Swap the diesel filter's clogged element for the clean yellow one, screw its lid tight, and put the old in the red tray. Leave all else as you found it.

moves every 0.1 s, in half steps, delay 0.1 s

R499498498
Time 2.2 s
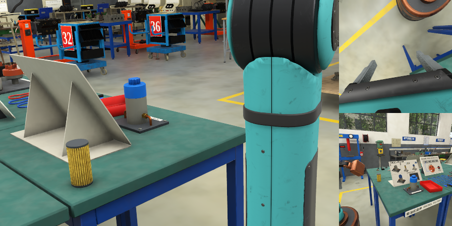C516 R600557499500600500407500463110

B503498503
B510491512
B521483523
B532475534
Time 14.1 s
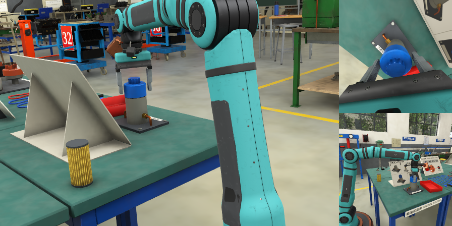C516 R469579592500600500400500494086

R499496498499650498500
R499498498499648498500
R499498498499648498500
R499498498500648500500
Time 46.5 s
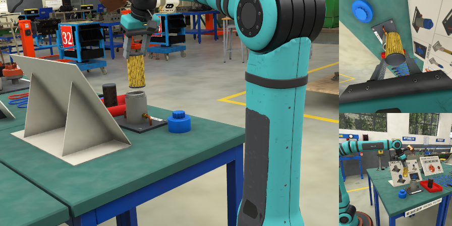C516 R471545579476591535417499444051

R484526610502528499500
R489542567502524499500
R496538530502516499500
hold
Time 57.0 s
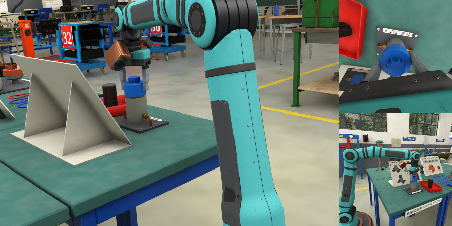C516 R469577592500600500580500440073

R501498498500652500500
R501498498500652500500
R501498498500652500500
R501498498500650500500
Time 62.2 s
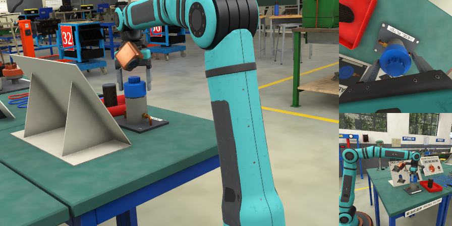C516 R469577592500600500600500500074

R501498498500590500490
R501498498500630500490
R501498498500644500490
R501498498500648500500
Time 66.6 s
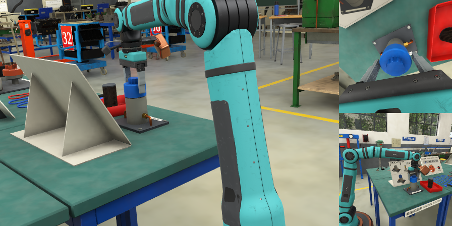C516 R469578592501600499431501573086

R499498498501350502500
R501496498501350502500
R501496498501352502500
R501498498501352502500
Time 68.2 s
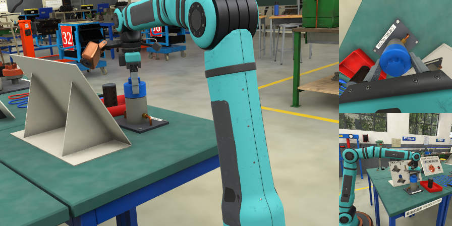C516 R469578592500600501505501400073

R501498498501646502500
R501498498501646502500
R501498498501648502500
R501498498501648502500
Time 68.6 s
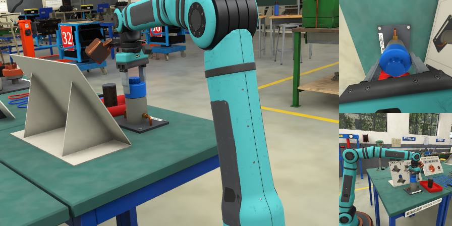C516 R469578592501600500426501433073

R501498498501648502500
R501498498501648502500
R501498498501648502500
R501498498500646500500
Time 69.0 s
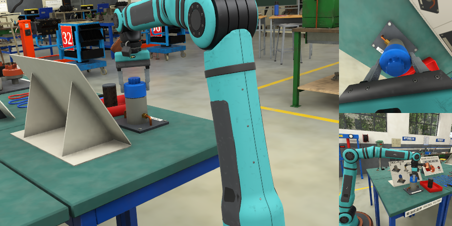C516 R469578592500600500400501508073

R501498498502646499500
R501498498502646499500
R501498498502648499500
R501498498502648499500
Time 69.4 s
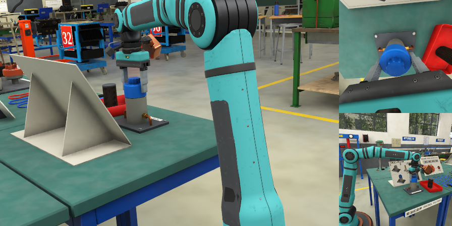C516 R469578592500600499436501577073

R501498498502648499500
R501498498502648499500
R501498498500620500513
R501498498500540500500
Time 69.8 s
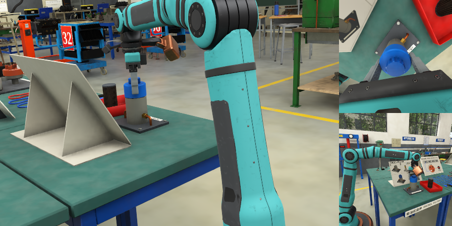C516 R469578592500600500511500599073

R501496498502454499500
R499496498502392499500
R499496498502364499500
R499498498500354500500
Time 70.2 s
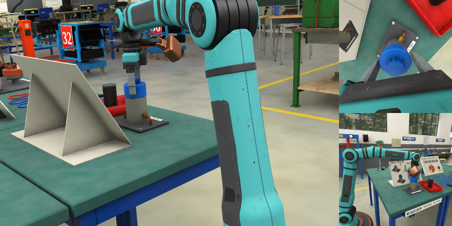C516 R469578592500600500493500600086

R501498498500352500500
R501498498500350500500
R501498498502350499500
R499498498502350501500
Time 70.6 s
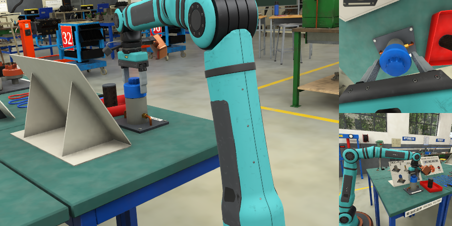C516 R469578593500600499423501564086

R499498498501352502500
R499496498501352502500
R499496498500352500500
R501496496501352502500
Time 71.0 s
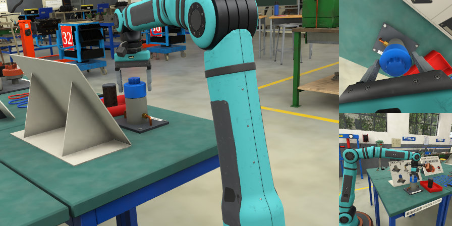C516 R469578593500600500401500488086

R501498496501352502500
R501498498501352502500
R499498498500350500500
R499496498500350500500
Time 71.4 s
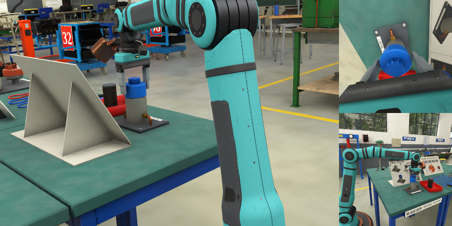C516 R469578592500600500440500420086

R499496498500350500500
R501496498500352500500
R501498498498352501500
R501498498498352501500
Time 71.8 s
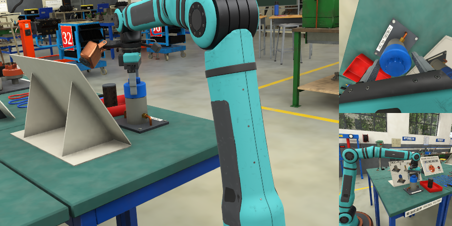C516 R469578592500600501518501402086

R499498498498378501460
R499498498500458500460
R499498498499544498460
R501498498499608498490
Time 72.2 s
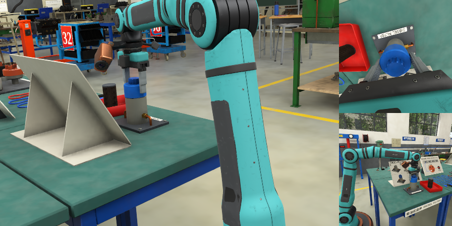C516 R469578593499600500566500425073

R501498498499636498490
R501498498499646498490
R499498498499648498500
R499498498499646498500
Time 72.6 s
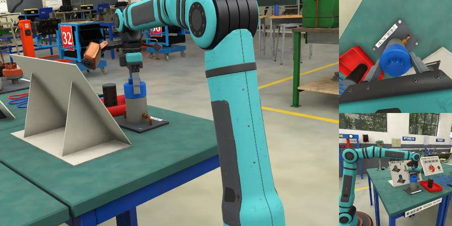C516 R469578592500600500501500400073

R499498498500646500500
R499498498500646500500
R499498498498648501500
R499498498498648501500
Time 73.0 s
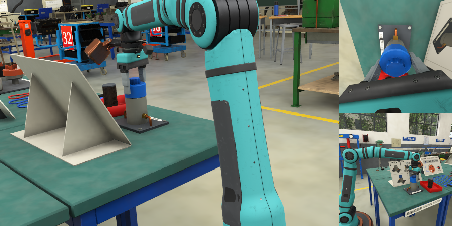C516 R469578592500600501429500430073

R499498498498648501500
R499498498498648501500
R499498498498648501500
R501498498500646500500
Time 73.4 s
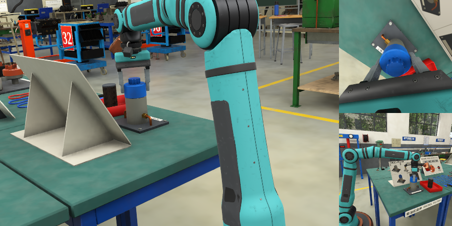C516 R469578592500600500400500503073

R501498498500646500500
R501498498500646500500
R501498498501648502500
R501498498501648502500
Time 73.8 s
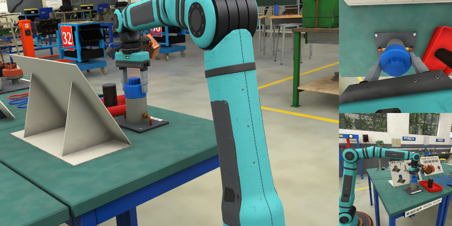C516 R469578592501600500433500574073

R501498498501628502500
R501496498501586502500
hold
hold
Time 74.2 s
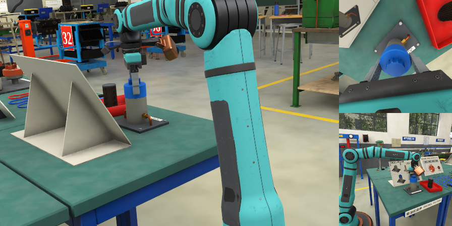C516 R469578592500600500490500600073

hold
hold
hold
R501496498500522500500
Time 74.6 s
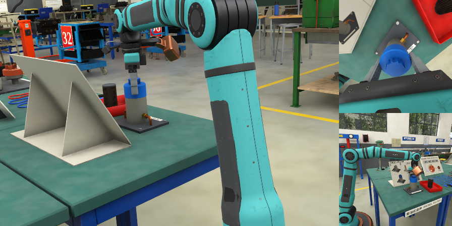C516 R469578592500600500494500600073

R501496498500544500500
R501498498500562500500
R501498498500568500500
R501498498500562500500
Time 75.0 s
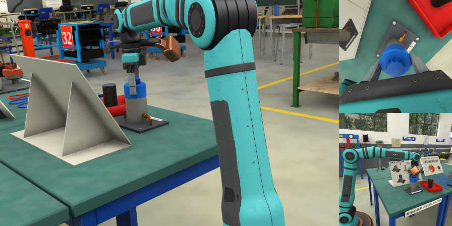C516 R469578592500600500516500599073

R501496498500552500500
R501496498500534500500
hold
hold
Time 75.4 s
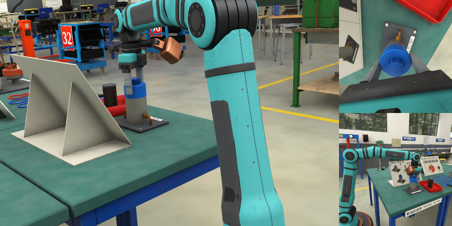C516 R469578593500600499538500593073

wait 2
R503496497500512500537
R503494497
R501492498
R499488498
